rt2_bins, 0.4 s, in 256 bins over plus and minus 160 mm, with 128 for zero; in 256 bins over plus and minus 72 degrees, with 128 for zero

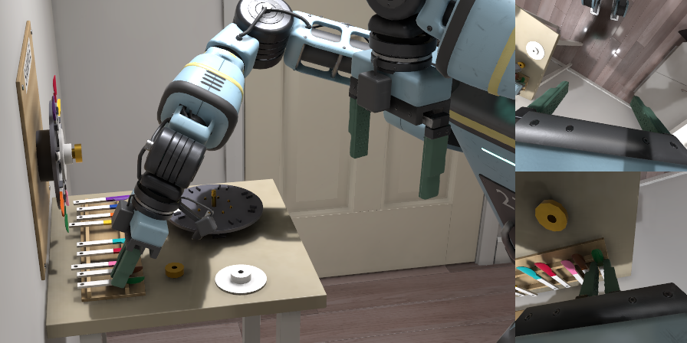R 661 -323 32, 40 -16 -90, 36 93 0, 11. L 475 53 322, 0 0 -100, 0 100 0, 110. Base. Camera 1056 701 735, -47 -76 -44, -85 53 0

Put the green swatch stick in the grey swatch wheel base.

0 102 133 146 129 129 126 237 128 128 128 128 128 128 0 128 128 128
